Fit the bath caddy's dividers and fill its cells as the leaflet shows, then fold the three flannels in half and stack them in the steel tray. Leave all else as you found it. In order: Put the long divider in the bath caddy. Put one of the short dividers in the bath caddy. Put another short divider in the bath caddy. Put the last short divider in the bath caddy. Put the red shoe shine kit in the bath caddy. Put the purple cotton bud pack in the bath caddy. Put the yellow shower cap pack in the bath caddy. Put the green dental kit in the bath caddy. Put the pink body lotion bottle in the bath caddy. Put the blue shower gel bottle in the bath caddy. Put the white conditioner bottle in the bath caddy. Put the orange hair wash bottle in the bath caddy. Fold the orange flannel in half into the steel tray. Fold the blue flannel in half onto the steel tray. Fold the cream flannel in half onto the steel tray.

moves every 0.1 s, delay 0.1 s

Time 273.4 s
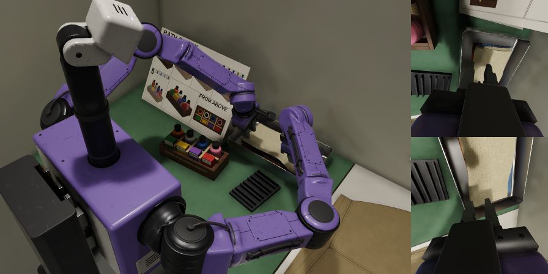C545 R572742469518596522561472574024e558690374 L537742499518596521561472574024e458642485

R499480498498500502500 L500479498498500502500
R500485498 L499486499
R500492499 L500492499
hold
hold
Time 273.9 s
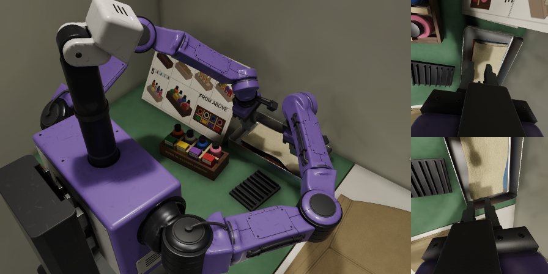C545 R572733469516597519562475574024e558685374 L537733498516597519562476574024e455639485

hold
R499498494499501501506 L493498495499500501506
R498496486499501501516 L486495488498500501516
R497494477498501501500e505500482 L477491480498500502500
R496492471498501502510e506499478 L472489475498499502510
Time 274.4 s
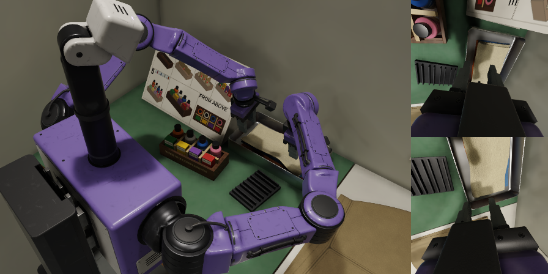C545 R572732466515597518563477574040e559685373 L534732495515597517562477575040e453638485

R496491469498502503500 L469488473497499503500
R497492468498502503510 L468488472496499503510e478479495
R496492468497502502500 L468487472496500503500
R496492468497501502510 L468487472497500503510
R496491468497501503500 L468487472497500503500
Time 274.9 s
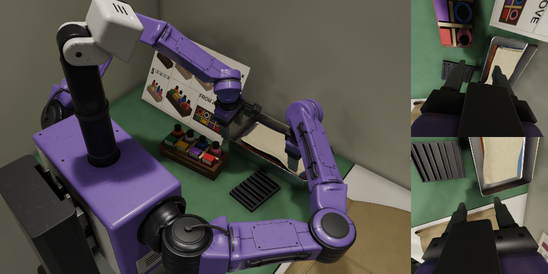C545 R570729451512598515566481573070e561683361 L520726483511598513563483576070e444628483

R496491468497501503510 L467488472496500503510
R496491468497502503500 L468488472496499503500e477485495
R496491468497502502510 L468488472496499503510
R496491468497502502500 L468487472497499503500
R496491468497502502504e498496475 L469488472497500503504
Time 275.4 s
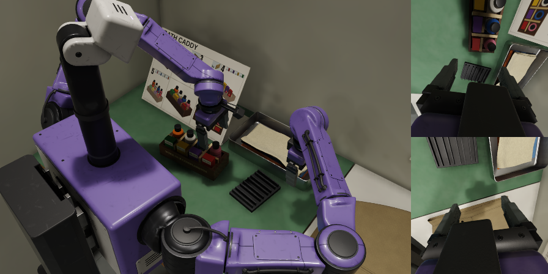C545 R568724437509599511568486572089e562680349 L505721470507599508562489577090e433620481

R497493474497501502500e498499480 L474490477497500503500
R497495481498501502500 L481493483
R499498490 L490496491
L496499497
hold
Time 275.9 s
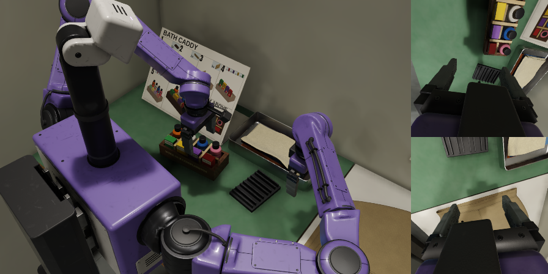C545 R567722427507599508569489571093e561679340 L495717462505600506563493578094e425617480

hold
hold
hold
hold
hold
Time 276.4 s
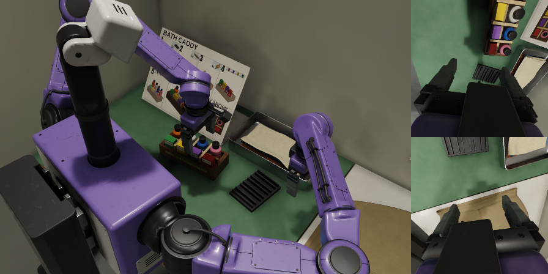C545 R567722427507599508569490571093e561679340 L495717462504600505563493578094e425617480

hold
hold
hold
